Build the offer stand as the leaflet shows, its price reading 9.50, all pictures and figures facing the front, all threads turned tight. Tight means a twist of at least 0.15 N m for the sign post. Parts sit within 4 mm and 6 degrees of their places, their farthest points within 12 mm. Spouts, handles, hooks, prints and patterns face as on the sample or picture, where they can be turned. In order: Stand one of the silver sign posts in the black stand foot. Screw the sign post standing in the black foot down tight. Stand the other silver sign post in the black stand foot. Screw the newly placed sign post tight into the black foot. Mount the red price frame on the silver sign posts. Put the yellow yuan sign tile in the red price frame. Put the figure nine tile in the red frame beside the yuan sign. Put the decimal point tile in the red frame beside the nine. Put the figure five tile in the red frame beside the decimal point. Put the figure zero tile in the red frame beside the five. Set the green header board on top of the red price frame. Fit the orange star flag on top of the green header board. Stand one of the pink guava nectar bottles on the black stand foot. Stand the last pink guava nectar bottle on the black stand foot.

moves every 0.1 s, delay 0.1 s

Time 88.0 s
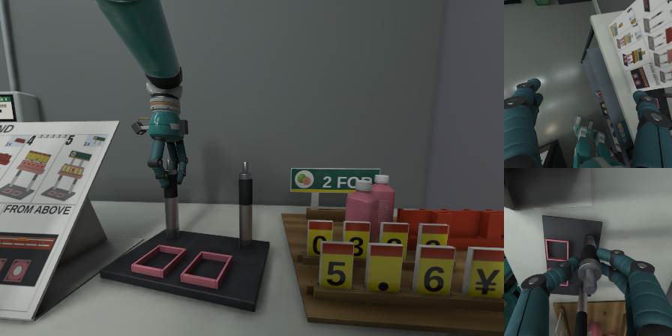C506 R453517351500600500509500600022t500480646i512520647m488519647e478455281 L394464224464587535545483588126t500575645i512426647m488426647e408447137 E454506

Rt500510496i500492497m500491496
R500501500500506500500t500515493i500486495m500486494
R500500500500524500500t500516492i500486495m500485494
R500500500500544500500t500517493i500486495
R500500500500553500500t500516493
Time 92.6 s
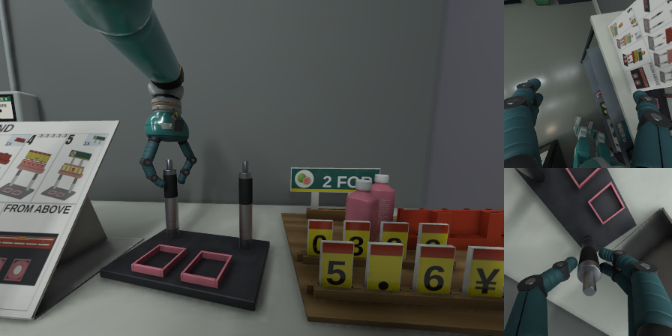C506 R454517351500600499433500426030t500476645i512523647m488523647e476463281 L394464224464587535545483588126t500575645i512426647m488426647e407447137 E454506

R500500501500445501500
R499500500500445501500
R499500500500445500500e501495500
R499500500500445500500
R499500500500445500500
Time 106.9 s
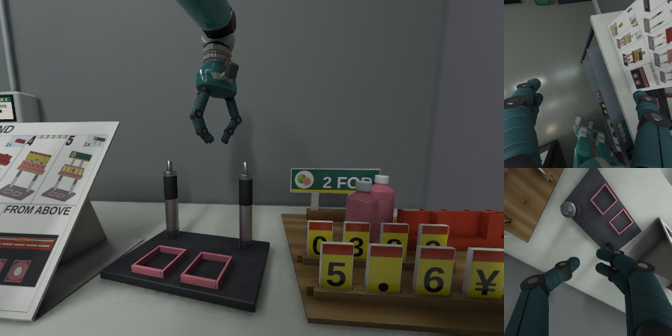C506 R488493350495600503420498440021t500481645i512519646m488518647e479449276 L394464224464587535545483588126t500575645i512426647m488426647e408447137 E454506

R567497497502487501500t500505499i500497499m500496499
R568499497502487502500t500500501i500499501m500500501
R567502497502486502500t500504499i500496499m500496499e516477521
R567504497501486502500t500498501i500501501m500502501e521475527
R567506497501485502500i500501500e526475532
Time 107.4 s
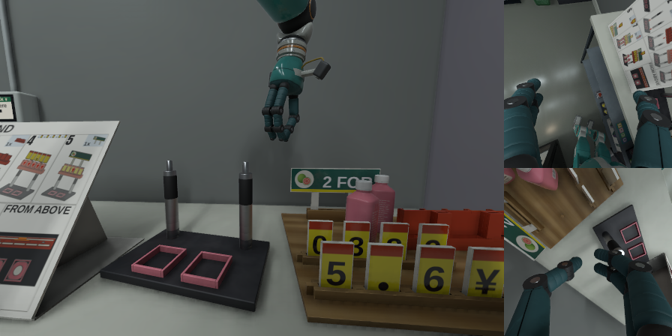C506 R525493347489599504438497422015t500484645i512516646m488515646e487437286 L394464224464587535545483588126t500575645i512426647m488426647e408447137 E454506

R566508498501485502500
R566512497501486502500m500501500
R565514497501486503500
R564517498501485503500
R563520498501486502500e555487538
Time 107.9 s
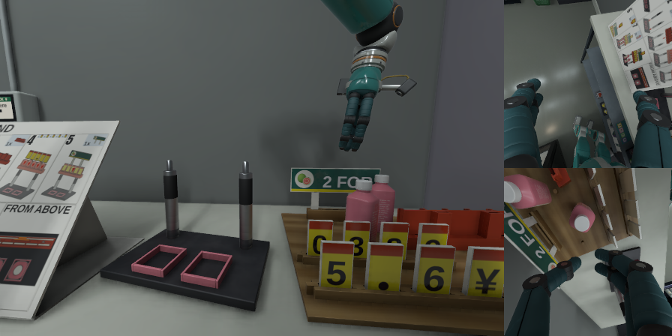C506 R560500346481598502462495408019t500482646i512518647m488517647e509426307 L394464224464587535545483588126t500575645i512426647m488426647e408447137 E454506

R563523498501486502500
R561525499500487502500
R560529499500488502500
R559530500500489502500
R557528501500490502500
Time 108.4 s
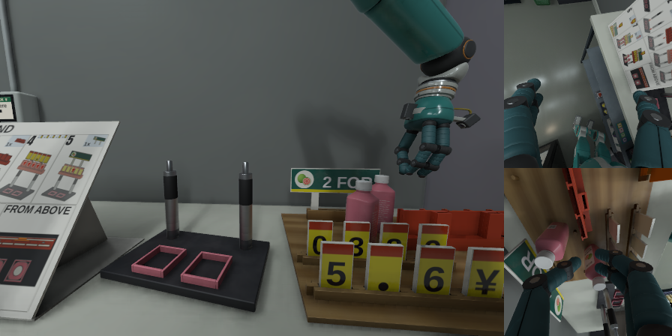C506 R590513345476597498484494402019t500482646i512518647m488517647e536426322 L394464224464587535545483588126t500575645i512426647m488426647e408447137 E454506

R556526501500491502500
R550520502500493501500
R540513502500496500500
R528508501500497500500
R517505501
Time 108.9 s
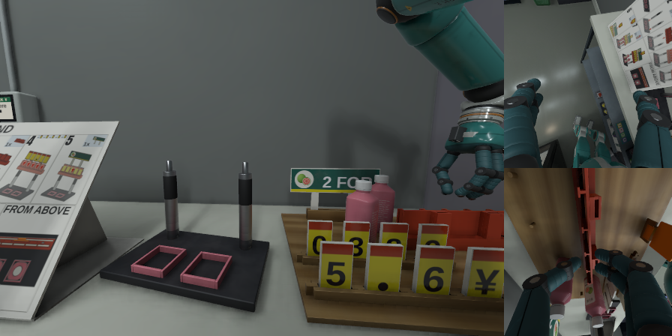C506 R618524345474596493498493400019t500482646i512518647m488517647e569436330 L394464224464587535545483588126t500575645i512426647m488426647e408447137 E454506

R508502501
hold
hold
hold
R498506498
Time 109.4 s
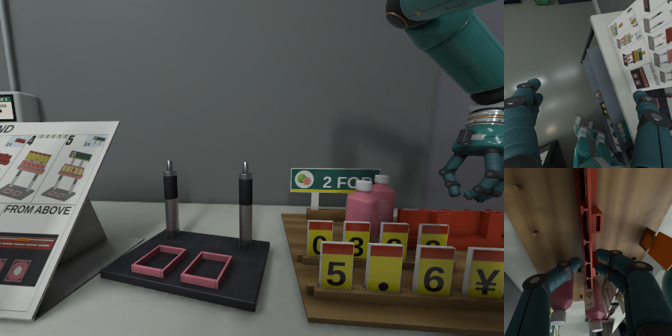C506 R620525346474596494498493400019t500482646i512518647m488517647e571437330 L394464224464587535545483588126t500575645i512426647m488426647e408447137 E454506

R496514496501500500500
R495520496
R494522497
R495518498
R497513498
